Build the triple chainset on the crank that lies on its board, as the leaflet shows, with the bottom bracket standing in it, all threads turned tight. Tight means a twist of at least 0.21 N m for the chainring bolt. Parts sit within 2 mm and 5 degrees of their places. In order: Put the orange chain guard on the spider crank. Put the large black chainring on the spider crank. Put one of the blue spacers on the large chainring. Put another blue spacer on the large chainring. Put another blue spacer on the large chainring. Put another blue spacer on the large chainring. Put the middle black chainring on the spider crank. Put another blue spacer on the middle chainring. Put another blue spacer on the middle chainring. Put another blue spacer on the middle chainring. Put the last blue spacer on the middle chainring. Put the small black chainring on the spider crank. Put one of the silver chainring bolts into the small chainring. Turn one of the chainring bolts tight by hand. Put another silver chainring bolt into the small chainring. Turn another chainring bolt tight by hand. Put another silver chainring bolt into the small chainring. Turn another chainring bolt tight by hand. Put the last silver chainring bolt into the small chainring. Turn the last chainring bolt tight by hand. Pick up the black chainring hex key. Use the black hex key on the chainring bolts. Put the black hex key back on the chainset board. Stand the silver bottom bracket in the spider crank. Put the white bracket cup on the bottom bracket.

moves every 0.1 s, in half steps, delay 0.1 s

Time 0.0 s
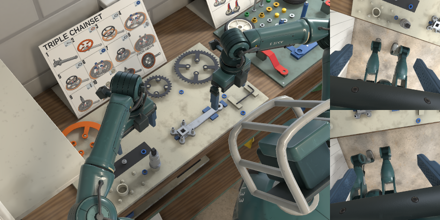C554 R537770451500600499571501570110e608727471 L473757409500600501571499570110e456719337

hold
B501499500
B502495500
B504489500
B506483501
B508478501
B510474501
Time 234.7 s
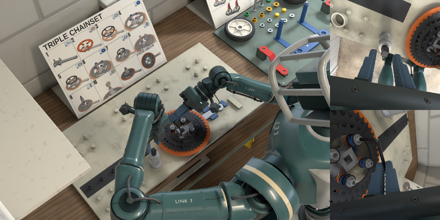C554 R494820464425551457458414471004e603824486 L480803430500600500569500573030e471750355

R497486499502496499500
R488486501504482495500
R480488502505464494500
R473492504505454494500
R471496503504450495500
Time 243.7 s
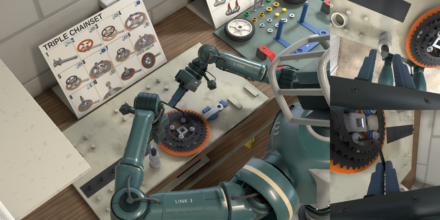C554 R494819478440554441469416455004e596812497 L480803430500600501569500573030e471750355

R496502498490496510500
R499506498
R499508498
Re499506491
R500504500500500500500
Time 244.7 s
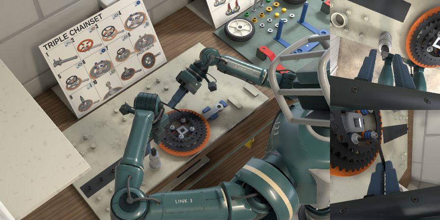C554 R493820479434548442471413460004e597815494 L480803430500600501569500573030e471750355

R510510510502528499500
R501510502502502499500
R495510493504476499500
R490506490504464499500
R491502487503464501500
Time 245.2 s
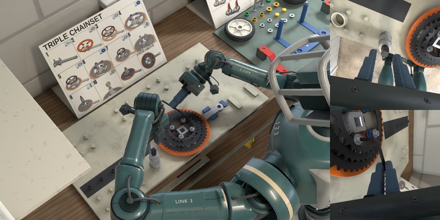C554 R494821479433548444470413461004e602817494 L480803430500600500569500573030e471750355

R493502486503464501500
R495502486501466502500
R498502494501484502500
R502502503501506502500
R504502509501520502500
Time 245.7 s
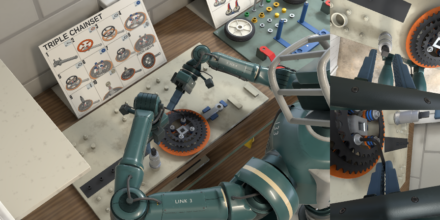C554 R493821476446548431479413455004e592811495 L480803430500600501569500573030e471750355

R505502511500524500500
R503502508502516499500
hold
hold
R503504508500516500500
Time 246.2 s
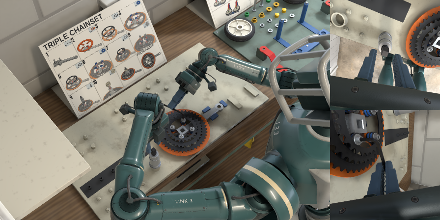C554 R493821478439549438474413458004e597813495 L480803430500600501569500573030e471750355

R506504513500530500500
R507504514500534500500e539528490
R507504514502534499500
R507504514502536499500
R510504515502536499500
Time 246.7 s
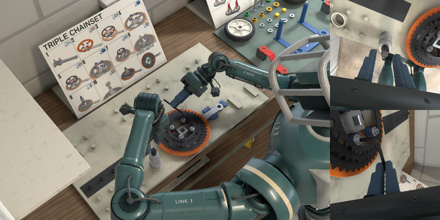C554 R495821480424549458463413467004e606820494 L480803430500600501569500573030e471750355

R512506514500536500500
R512506514500538500500
R512506514502538499500
R512506511501534497500
R508504509499522498500
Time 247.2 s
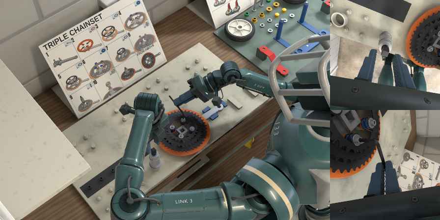C554 R498821482414548482456413478004e612824489 L480803430500600501569500573030e471750355

R505504507499510498500
hold
hold
R498504501501490497500 L500502500498512501500
R493504497501478497500 L500504500497524499500
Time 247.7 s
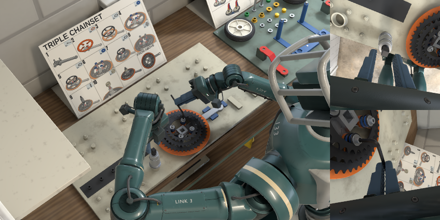C554 R499821483414548486455413481004e613826487 L480803430500600500569500572030e471750355

R492502498500476500500 L501502502499518498500
R494500499501482502500
R498494501
R499490503503498501500
R499486503
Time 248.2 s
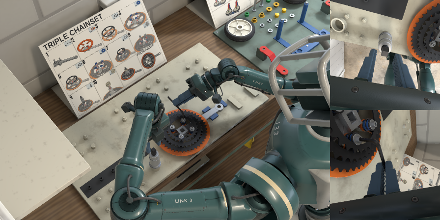C554 R497821482417549473458413475004e611823491 L481804430500600500577500564030e471750356

R504484502503498501500
R517476503516494499500
R533472506533488499500
R551490511549480497500
R565510516560474495500
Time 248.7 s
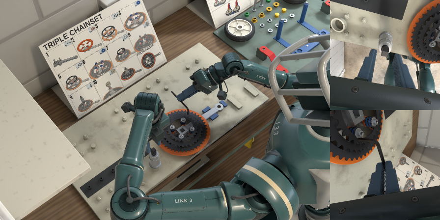C554 R502815483419553477459420457004e612820496 L481804430500600500576500564030e471750355

R570520517563470493500
R572522516563468493500
R570522517562466491500
R570520517562466488500
R571520519560464485500
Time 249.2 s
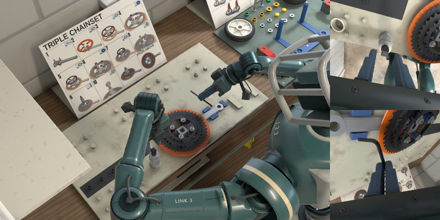C554 R521820488428569491476463410004e627811506 L481804430500600500576500565030e471750355

R571520519559462483500
R571520519558460482500
R570520517555460481500
R571518519553458478500
R571518519553458475500
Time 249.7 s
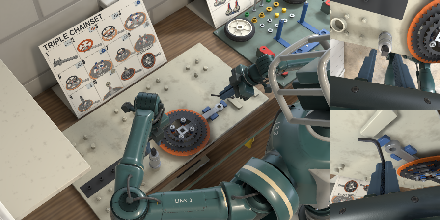C554 R541825493440580508511518402004e641801513 L481804430500600500576500565030e471750355

R571520519552456474500
R570522520548456474500
R560524517539464475500
R547526511530472480500
R523516506516484489500
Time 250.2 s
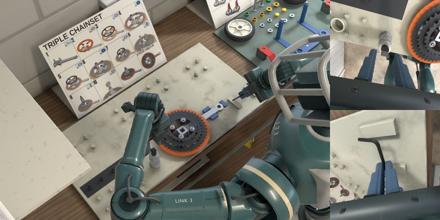C554 R559831497453585524552548429004e652791515 L481804430500600500576500565030e471750355

R507506503
hold
R500500500
L500502500
L502512499500502500500
L501522497
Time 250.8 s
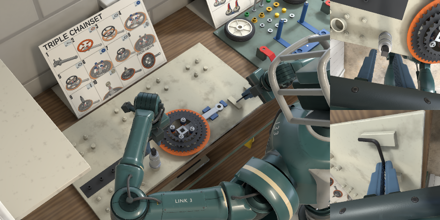C554 R561833498455586526556549434004e654790514 L481805430500600500577500564030e471751355

L501524497501502502500
L500522500
L500522500500500500500
L500520500
L500512500
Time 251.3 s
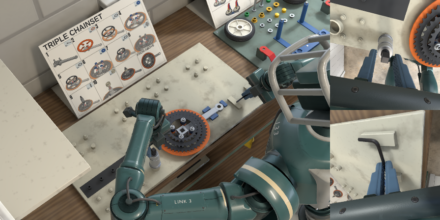C554 R561833498455586526556549434004e654790514 L481810430500600500577500564030e470753355

hold
hold
hold
L500500500500500500470
hold
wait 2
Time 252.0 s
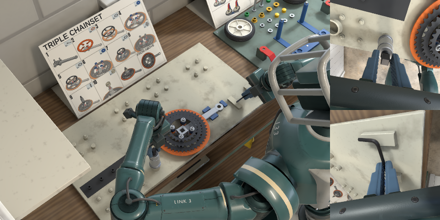C554 R561833498455586526556549434004e654790514 L481811430500600500577500564017e470753355

hold
hold
L500490500
L500472500
L500456500
L501448502
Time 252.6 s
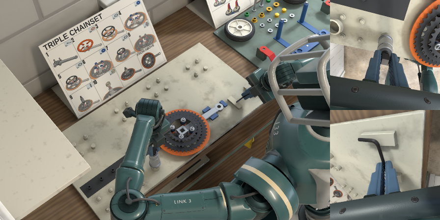C554 R561833498455586525556549434004e654790514 L481808430500600500577500564016e471752355

L503440505
L506424513e504464517
L523422533e505456538
L547434565500502500500e505458574
L564458589500504500500e509466601
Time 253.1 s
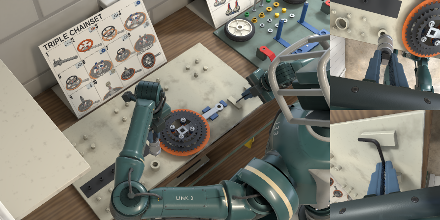C554 R561832498455586526556549434004e654790514 L483792433500600500577500563016e471745359

L571482602501504502500e515474609
L570510598e519490608
L564542589502502499500e520508596
L547564565502502499500
L523572533
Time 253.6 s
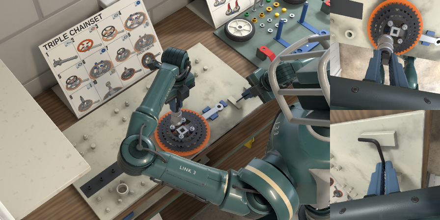C554 R561833498455586526556549434004e654790514 L503792460500600500579500561016e476742391

L506556508
L500528500
hold
hold
hold
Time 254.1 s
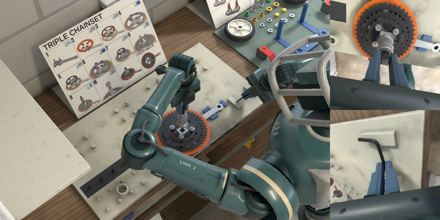C554 R561832498455586526556549434004e654790514 L504802463500600500579500561016e476745392

R499502498501502497500 L499502498
R499502498503502493500 L499506498498502501500
R499504498503502493500 L499508498
R500510500 L500508500
R500510500 L500510500
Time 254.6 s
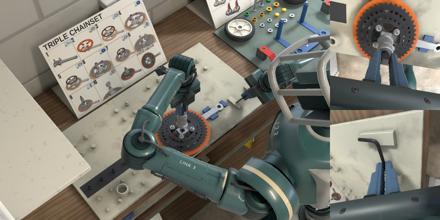C554 R561834498458587527557548434004e651792515 L504803462500600499580501560016e476746393

R500506500 L500510500499502498500
R500506500501500497500 L500510500
L500508500498500501500
L500508500
L500510500500500500500
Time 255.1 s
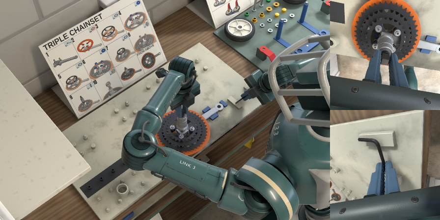C554 R560834498458587528557549434004e651792514 L504806462500600498580501560016e476747393

L500510500
L499510498
L500510500
L500510500
L498508501
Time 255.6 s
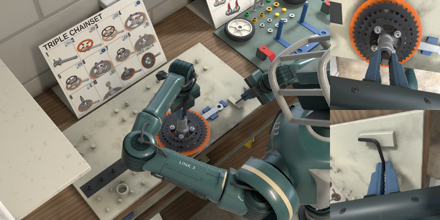C554 R560834498458587528557549434004e651792514 L504809462500600499580501560016e475749393

hold
hold
R500500500500500500500 L499500498
hold
hold
hold
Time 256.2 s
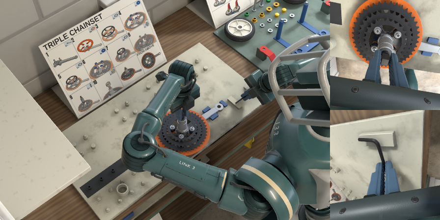C554 R560834498458587528557549434004e651792514 L504810462500600499580500560016e475749393

R500500500500500500510 L500500500498500501539
R500500500500500500508 L500502500
hold
hold
hold
hold
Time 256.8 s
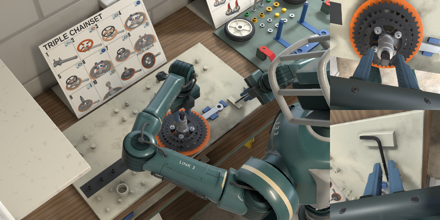C554 R560834498458587528557549434012e651792514 L504810462500600498580501560048e475749394

hold
R503494498494500492500 L500490500
R512482492486500480500 L500476500
R515472490481500469500 L500466500
R515470487474500459500 L500462500
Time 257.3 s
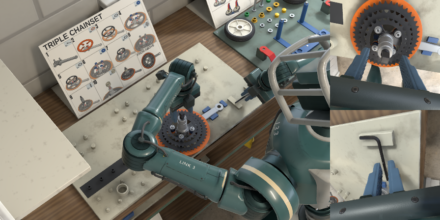C554 R561832497464590523560542432012e648791516 L504808462500600498580501560055e476748394

R514472488472500456500 L490466490
R514474488471500454500e436478520 L475474474
R510482490477498467500e454474515 L456496450502498499500
R504490495490500485500e480486506 L438526431
L428544421500498500500
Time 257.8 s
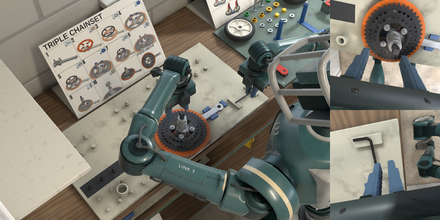C554 R565825494499600501568501427012e633787520 L499801457500600499580501560055e474746386

L424548419
L426548418500498500500
L426548418
L426548418500498500500e505520412
L424548419
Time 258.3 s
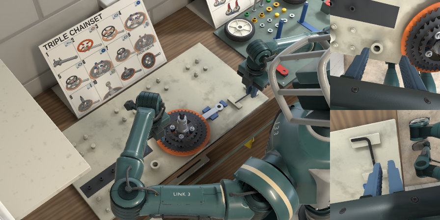C554 R565825494501600500568499426012e633787520 L476815433500600500579500562055e470755355

L425546420500498500500
L427548419498496501500
L435542428
L449534443500498500500
L467520467
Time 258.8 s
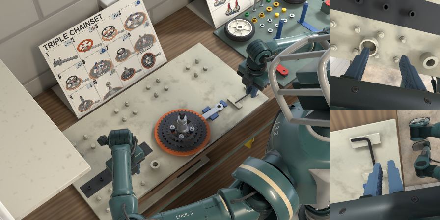C554 R565825494501600500568499426012e633787520 L459826414500600499577500563055e473759341

L485508486
hold
hold
L501500502
L501508502
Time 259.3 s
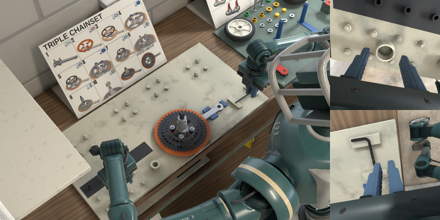C554 R565825494501600500568499426012e633787520 L454829409500600500577500564055e474760338

L501518502
L500522500
L500520500
L500518500
L500518500
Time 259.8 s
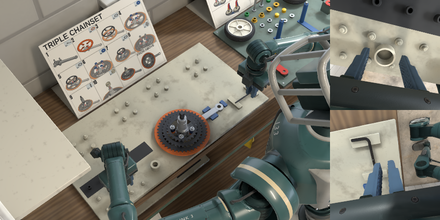C554 R565825494501600500568499426012e633787520 L454834410500600500577500564055e474762339

L500512500
hold
hold
L500500500501500502460
L500500500501500502460
L500500500500500500460
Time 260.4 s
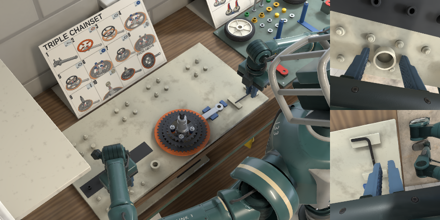C554 R565825494501600500568499426012e633787520 L454835410499600500577500564049e474762339

L500500500500500500460
L500500500500500500464
hold
L500496500
L501482502
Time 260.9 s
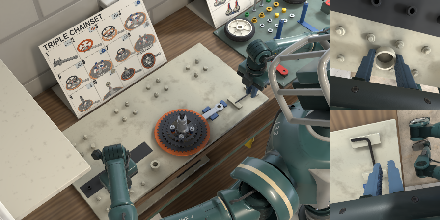C554 R565825494501600500568499426012e633787520 L454835409499600500577500564035e474762339

L503466505
Re500502500 L518458519500498500500e497482509
L537458540500494500500
L558454562500492500500
L570452576500492500500
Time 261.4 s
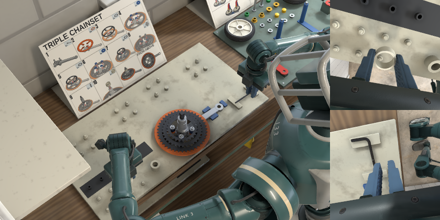C554 R565825494501600500568499426012e633787520 L462824418499600500575500566035e473758343

L574452582500490500500
L577450583500490500500e488474584
L576450581500490500500e493468585
L576452581502490499500
L574452582502490499500
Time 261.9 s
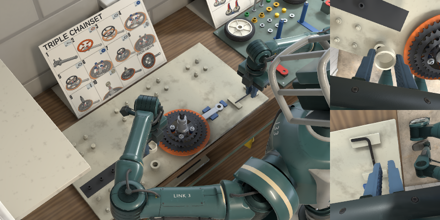C554 R565825494501600500568499426012e633787520 L481812437499600500569501573035e470753361

R500500500 L574450582502490499500
L577452583500490500500
L572460579500490500500e526470594
L558486562
L537510540502496499500
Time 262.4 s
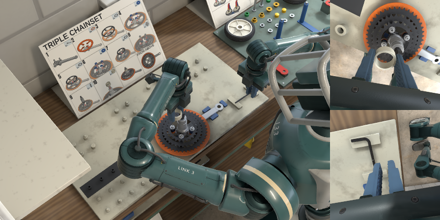C554 R565825494501600500568499426012e633787520 L501800459499600500562501578035e474746386

L516514520
hold
hold
hold
hold
L499514498
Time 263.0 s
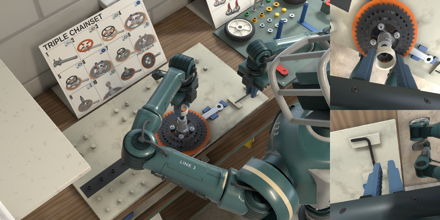C554 R565825494501600500568499426012e633787520 L504802463500600500561500579035e476746393

L499526498500498500500
L499532498
L500530500
L500520500
hold
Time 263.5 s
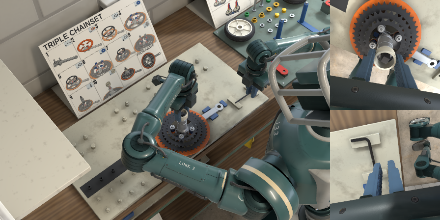C554 R565825494501600500568499426012e633787520 L504809463500600500560500580035e475749393

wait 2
L500502500
L500504500500502500500
L500506500
L498508501
L500510500
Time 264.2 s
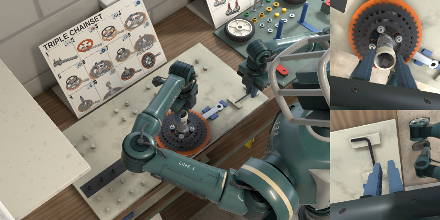C554 R565825494501600500568499426012e633787520 L504810463500600500561500579035e475750393

L500510500
L500510500
L500510500
L500510500
L500510500
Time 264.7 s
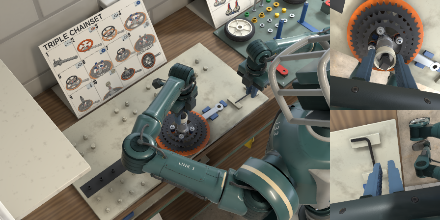C554 R565825494501600500568499426012e633787520 L504813463500600500561500579035e475751393

L500510500
L500510500
L500508500
hold
hold
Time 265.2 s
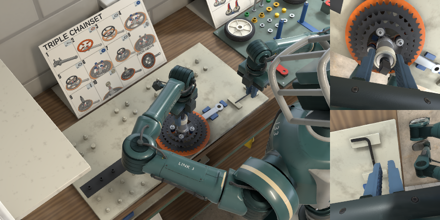C554 R565825494501600500568499426012e633787520 L504815463500600500561500579035e475752393

L500502500500500500510
L500502500500500500509
hold
hold
L500496500
L500476500
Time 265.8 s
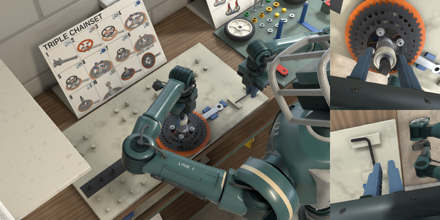C554 R565825494501600500568499426012e633787520 L504815463500600500561500579044e475752393

L500456500
L500448500
L499448498
L486458490
L472468478e493482469
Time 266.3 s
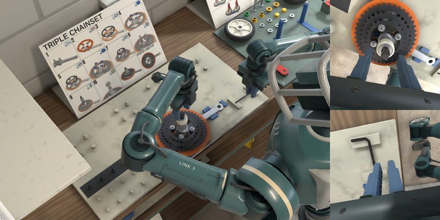C554 R565825494501600500568499426012e633787520 L504804462500600500561500579044e475748393

L455474463499500498500e487484450
L448474456
L453478460
L465484471
L483492485
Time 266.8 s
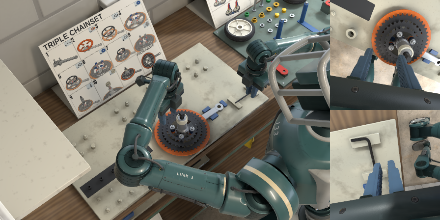C554 R565825494501600500568499426012e633787520 L491797452500600500561500579044e472745379

L494498495
hold
hold
hold
hold
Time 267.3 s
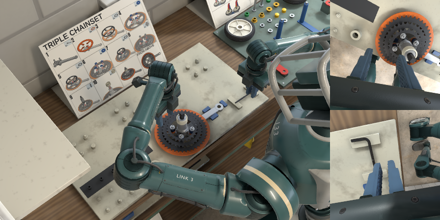C554 R565825494501600500568499426012e633787520 L490796451500600500561500579044e472745378

hold
hold
hold
hold
hold
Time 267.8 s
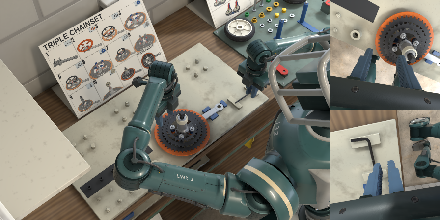C554 R565825494501600500568499426012e633787520 L490796451500600500561500579044e472745378

done
